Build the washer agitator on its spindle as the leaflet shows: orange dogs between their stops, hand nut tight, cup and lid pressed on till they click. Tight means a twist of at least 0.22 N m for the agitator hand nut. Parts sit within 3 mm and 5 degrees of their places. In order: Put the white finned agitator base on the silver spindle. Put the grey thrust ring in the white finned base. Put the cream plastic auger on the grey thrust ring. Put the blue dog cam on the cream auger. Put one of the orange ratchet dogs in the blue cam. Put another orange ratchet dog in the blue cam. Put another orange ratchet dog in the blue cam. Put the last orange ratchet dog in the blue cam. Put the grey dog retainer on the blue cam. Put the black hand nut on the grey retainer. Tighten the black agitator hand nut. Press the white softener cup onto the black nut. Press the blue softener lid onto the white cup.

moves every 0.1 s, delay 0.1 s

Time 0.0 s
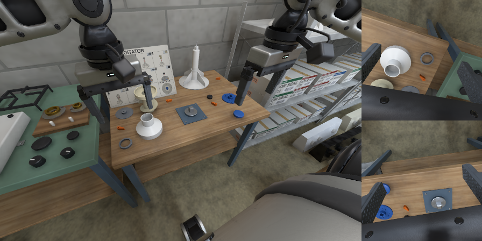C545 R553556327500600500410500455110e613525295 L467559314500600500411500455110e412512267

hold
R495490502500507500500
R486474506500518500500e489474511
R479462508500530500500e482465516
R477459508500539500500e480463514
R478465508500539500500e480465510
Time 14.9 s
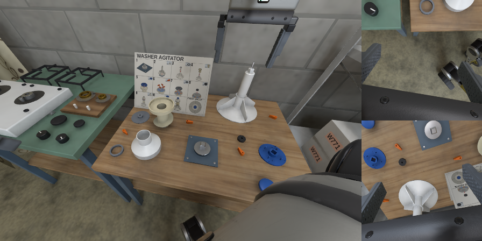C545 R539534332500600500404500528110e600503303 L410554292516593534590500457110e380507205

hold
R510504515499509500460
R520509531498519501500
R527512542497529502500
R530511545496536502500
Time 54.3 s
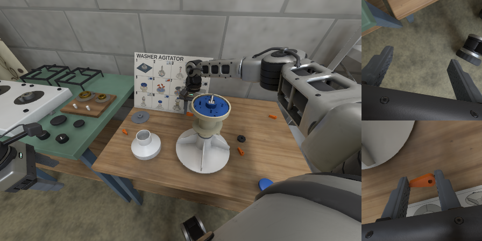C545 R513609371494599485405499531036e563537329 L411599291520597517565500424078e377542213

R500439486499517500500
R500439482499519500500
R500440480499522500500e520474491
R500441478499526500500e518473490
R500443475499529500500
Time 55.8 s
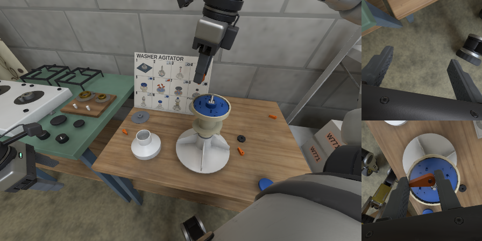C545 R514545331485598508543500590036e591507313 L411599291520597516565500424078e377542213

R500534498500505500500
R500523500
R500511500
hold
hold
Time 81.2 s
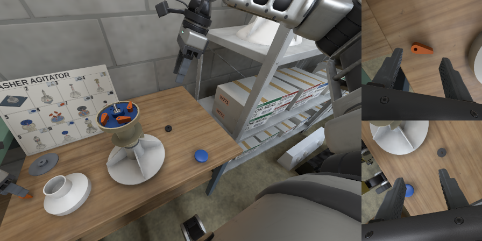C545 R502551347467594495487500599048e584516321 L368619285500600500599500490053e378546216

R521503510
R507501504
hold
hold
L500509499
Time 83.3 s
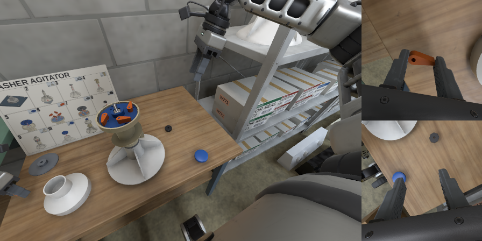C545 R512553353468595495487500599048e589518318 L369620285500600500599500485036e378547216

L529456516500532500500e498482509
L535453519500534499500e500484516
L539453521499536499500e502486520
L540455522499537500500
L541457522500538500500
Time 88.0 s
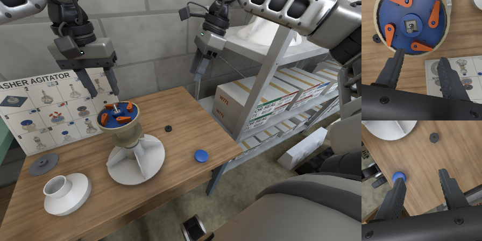C545 R512553353468595495487500599048e589518318 L448554328500600501401501486048e411513268

L448504490495459498500
L449515490495454497500
L454522492495452496500
L460525493496452495500
L464527494497452494500
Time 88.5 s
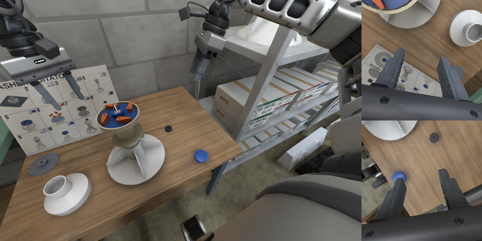C545 R512553353468595495487500599048e589518318 L425558324507600495435501424048e399516259

L467529495498451494500e479514478
L469530496499451493500
L469531497500452493500
L468532498502452494500
L467534498503451494500
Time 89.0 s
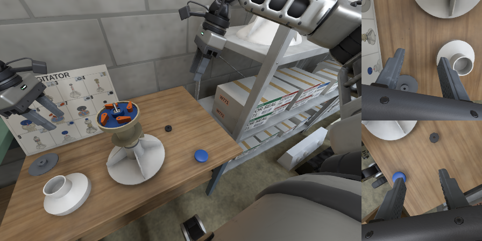C545 R512552353468595495487500599048e589518318 L405576321521597507529500404048e388525247

L465536497504451494500
L462539497505451495500
L459542497505452496500
L455544496506453498500e493513479
L451546495506456499500e496512485
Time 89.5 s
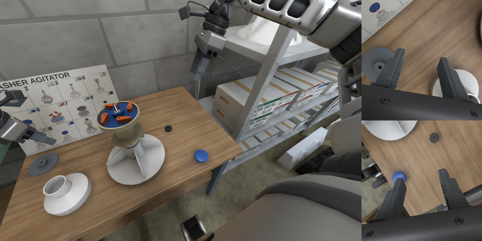C545 R512552353468595495487500599048e589518318 L384597320512594532594500465048e380534232

L450545494506460499500
L454539493505467500500
L463530494503475501500
L478516497502486501500
L493505500501495501500
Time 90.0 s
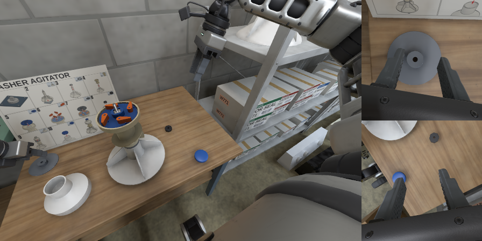C545 R512553353468595495487500599048e589518318 L361618317490591540597499526048e380542228

hold
hold
L500509500
L500519500499501500500
L501522500
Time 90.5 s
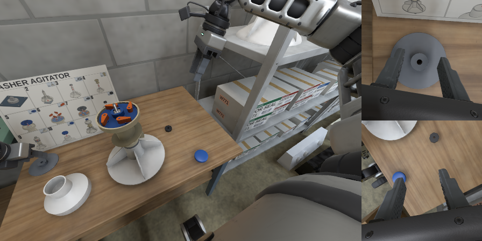C545 R512553353468595495487500599048e589518318 L360619317488591541596500528048e380543229

L501519501
L500511500
hold
L500500500
hold
L500500500500500500460
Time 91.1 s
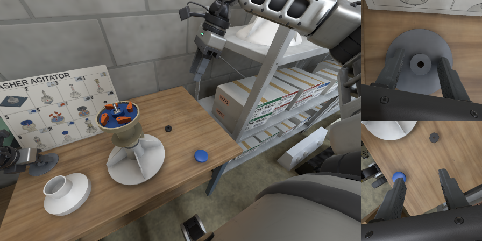C545 R512553353468595495487500599048e589518318 L360627317489591540596500527048e381547231

L500500500500500500460
L500500500500500500471
hold
L500498500
L501486500
L503471500500502500500
L512459501500509500500
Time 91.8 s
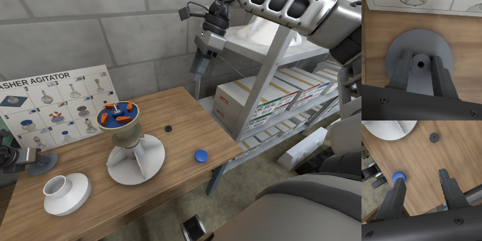C545 R512553353468595495487500599048e589518318 L360625317489591540596500527028e381546230

L523453502500515500500
L534450503500518500500
L540449503500519500500
L544449504500521499500e498480498
L546451504499522499500e499480501
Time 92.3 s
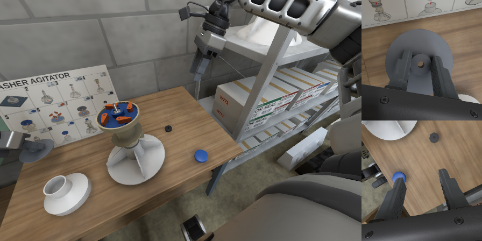C545 R512553353468595495487500599048e589518318 L374600318499591542600501501028e378536224

Re500501500 L549453504499523500500e501482506
L551455503500524500500
L551456503500525499500
L552457504500525499500
L553458503500526500500
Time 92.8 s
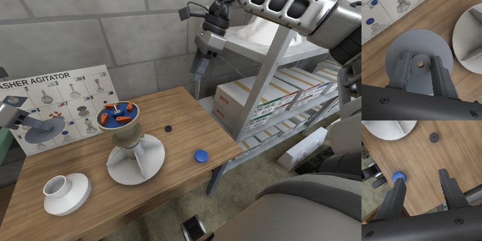C545 R512553353468595495487500599048e589518318 L400574319517591539591501459028e379527227

L554459502500527500500
L555461502500528500500
L556464503500528500500
L557468503499528500500e522483533
L558472502500528500500e526484535
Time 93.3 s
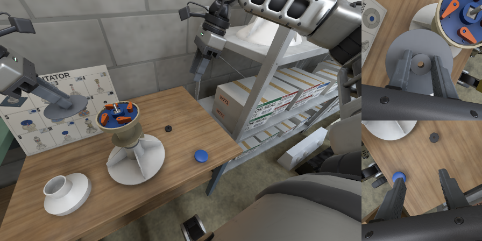C545 R512553353468595495487500599048e589518318 L430553321533591525559501419028e385519241

Re500497499 L555482502500528500500e526491533
L548495501500525499500e525499531
L532511501500519499500e516506520
L517521500500513500500
L506516500500507500500
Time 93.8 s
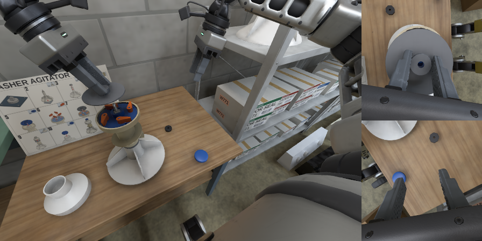C545 R512553353468595495487500599048e589518318 L456547321541591507515500401028e398515258

L502506500
hold
hold
L499505500
L498510500
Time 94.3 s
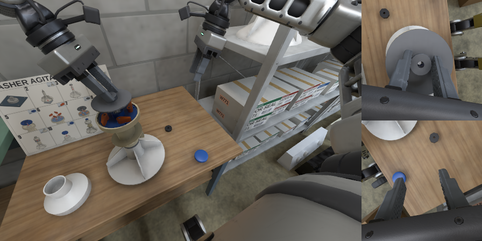C545 R512553353468595495487500599048e589518318 L458551321541591504509500400028e399517259

L499515500
L500516500
L500516500
L500512500
L500507500
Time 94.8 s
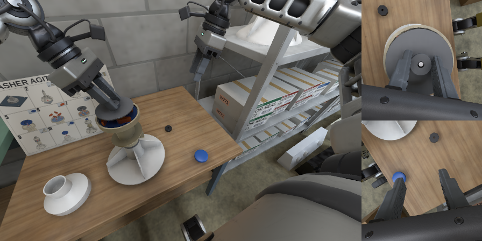C545 R512553353468595495487500599048e589518318 L458558321541591504509500400028e398521259

hold
hold
L500500500500500500518
hold
hold
